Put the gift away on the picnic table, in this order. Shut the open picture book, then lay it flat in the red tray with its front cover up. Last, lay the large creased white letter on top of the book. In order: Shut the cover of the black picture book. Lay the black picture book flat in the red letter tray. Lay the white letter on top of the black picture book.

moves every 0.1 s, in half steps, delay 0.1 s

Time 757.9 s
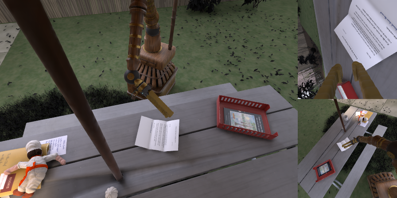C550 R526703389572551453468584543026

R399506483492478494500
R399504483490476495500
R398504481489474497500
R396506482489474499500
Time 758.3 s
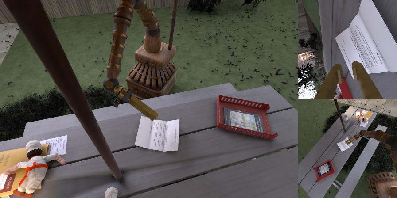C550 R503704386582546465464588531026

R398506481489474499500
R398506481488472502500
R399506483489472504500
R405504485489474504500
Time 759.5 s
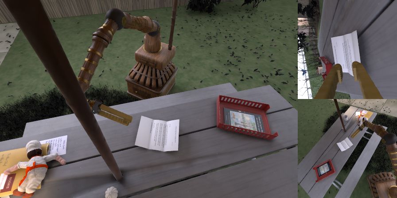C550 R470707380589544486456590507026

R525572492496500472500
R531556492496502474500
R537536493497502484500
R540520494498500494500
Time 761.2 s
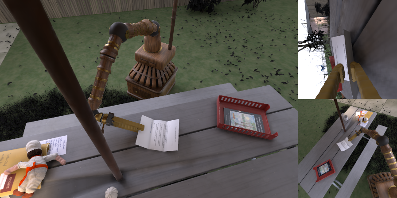C550 R489723376595526485474597504007

hold
hold
hold
hold
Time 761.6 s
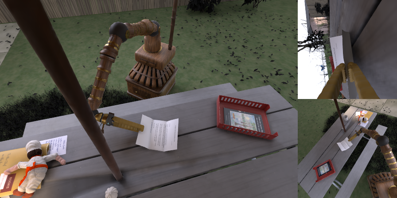C550 R489723376595526485474597504001

hold
hold
hold
hold
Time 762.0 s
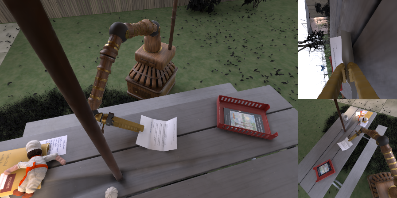C550 R489723376595526485474597504001

hold
hold
hold
R500472500
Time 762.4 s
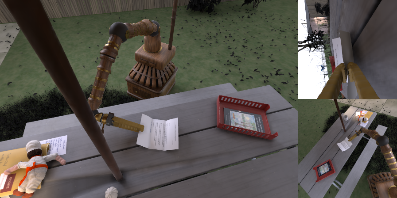C550 R489723376595526485474597504001

R500440500
R504416501501502502500
R511404503501502504500
R520398504501502504500
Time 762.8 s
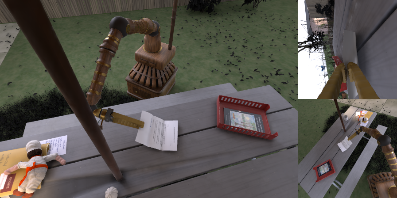C550 R490706376595527484473596505001

R531400505501502504500
R542402506499502504500
R550406507499502504500
R560412511501502504500
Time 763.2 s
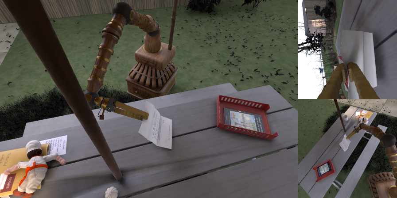C550 R499685378594530482470595505001

R568420510501502504500
R574426511501502504500
R583432512501502504500
R588440515501502504500
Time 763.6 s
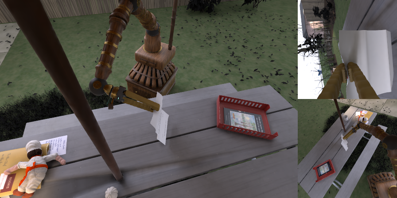C550 R516668380592533481468594507001

R590446514501502504500
R593454515501502504500
R597460516502502506500
R599466516500504506500
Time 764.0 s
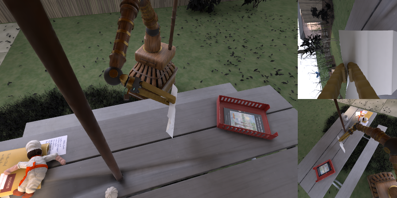C550 R537658383591536480464593508001

R601472515
R603482516501502504500
R604490518501502504500
R604492518501502504500
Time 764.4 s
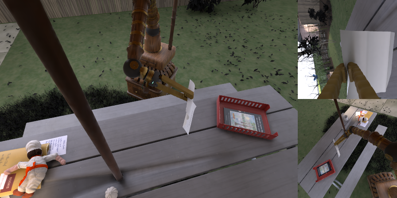C550 R560654387589539478462592509001

R605496516501502504500
R605498516501502504500
R606500518501502504500
R604498518501502502500
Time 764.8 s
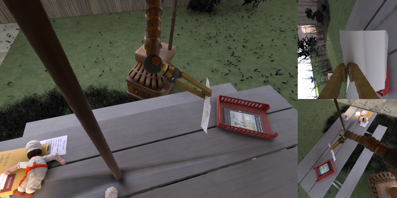C550 R583653390588542477459591511001

R603500516
R605500516
R606498518
R606498518
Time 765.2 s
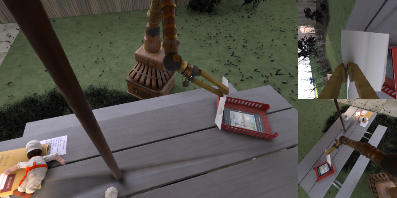C550 R607653394587542477459591511001

R603498516
R603498516
R605498516
R606500518
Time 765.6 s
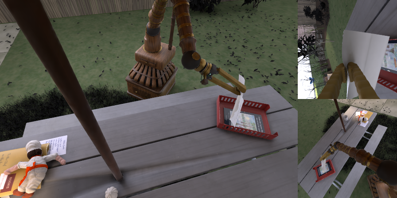C550 R630653397587543477459591511001

R604500518
R603498516
R605498516
R606500518
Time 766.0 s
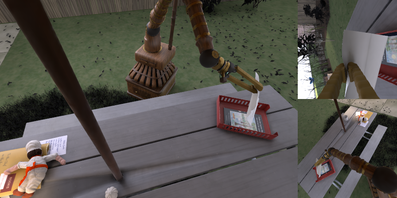C550 R654653401587543477459590511001

R597500516
R560498511
hold
hold
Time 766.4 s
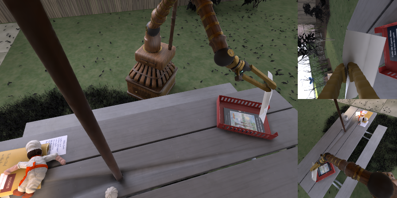C550 R668653403587542476459591511001

hold
hold
hold
hold
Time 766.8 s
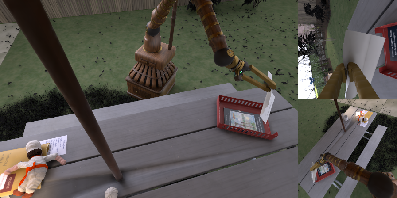C550 R667653403588542476459591511001

hold
hold
hold
hold
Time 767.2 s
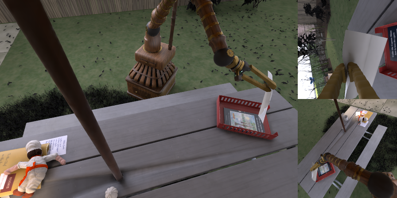C550 R667653403588542476459591511001

hold
hold
hold
hold
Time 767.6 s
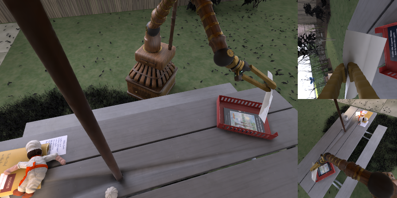C550 R667653403588542476459591511001

hold
hold
hold
hold
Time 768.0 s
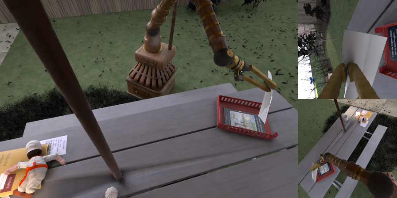C550 R667653403588542476459591511001

hold
hold
hold
R503540495501506504500
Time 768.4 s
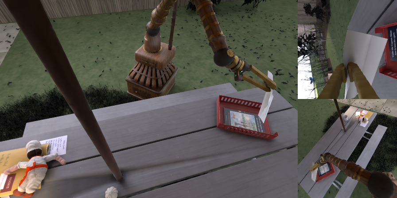C550 R667653403588542476459591511001

R503582491502510508500
R499600490502512508500
R491596492503514510500
R481594500504512511500
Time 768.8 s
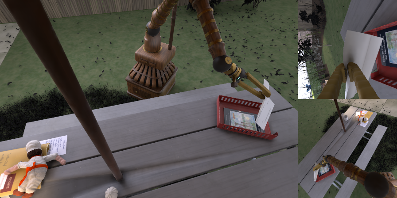C550 R667673401583548470456588517001

R472588504504510513500
R457584511505506515500
R446580516505502517500
R439572521508500519500
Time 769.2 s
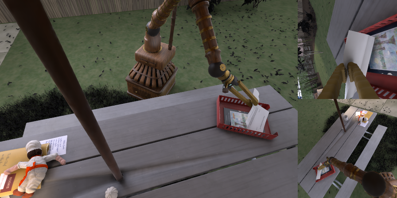C550 R658692403576556468448583521001

R436570524508500519500
R441566520508500519500
R455566518507500517500
R471556513506500513500
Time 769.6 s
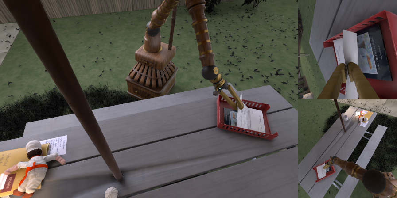C550 R646707407569566471439575526001

R484548509505500511500
R491546505503500510500
R494542502502500508500
R496526501
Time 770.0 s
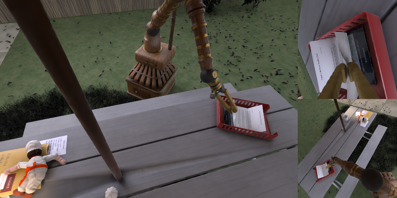C550 R643717408565571473434570527001

hold
hold
hold
hold
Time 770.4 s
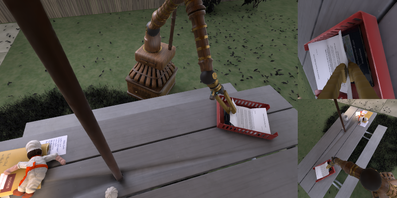C550 R643719408564572473434570528001

hold
R501500502500500500540
R501500502500500500540
R500498500500500500540
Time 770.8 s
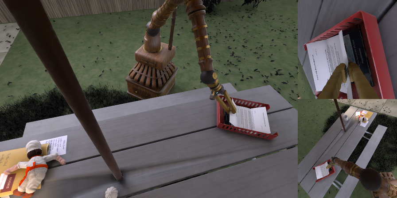C550 R643719409564572473434570528001

R500498500500500500540
R500500500501500502540
R500500500501500502540
R500498500500500500536
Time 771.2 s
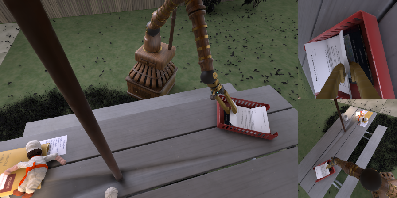C550 R643719409564572473433569528020

hold
hold
hold
hold
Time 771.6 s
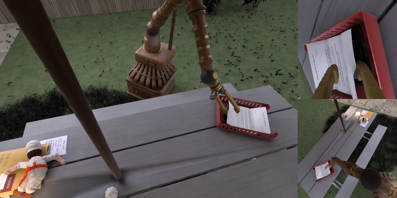C550 R643718409564572473434569528048

R489490505
R476474510
R468462512
R467458514500500500532
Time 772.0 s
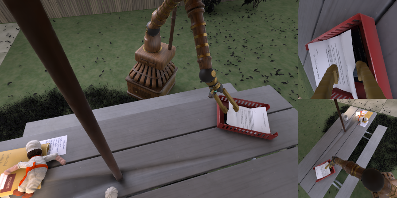C550 R639714410564572473434570528048

R461442516
R453422519
R457404517
R467398514
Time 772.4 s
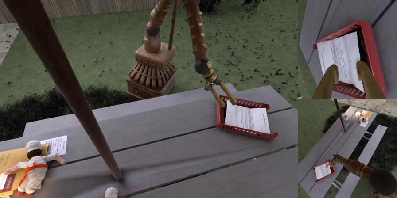C550 R630697414564571472434570528054

R478428509
R492470502
R500496500
hold
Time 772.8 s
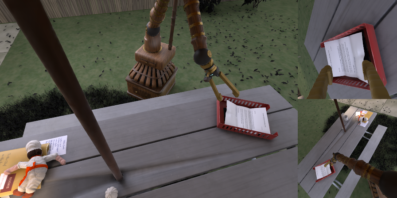C550 R627688415564572473434570528080

hold
hold
hold
hold
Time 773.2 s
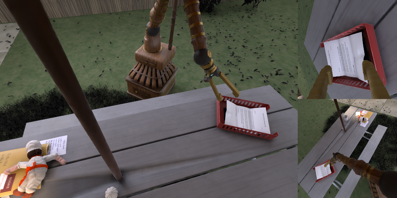C550 R627688415564572473434570528080

hold
hold
hold
hold
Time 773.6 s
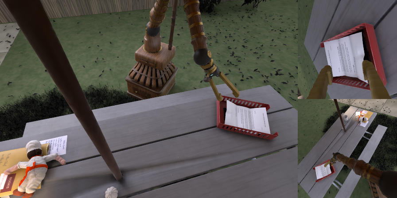C550 R627688415564572473434570528080

done
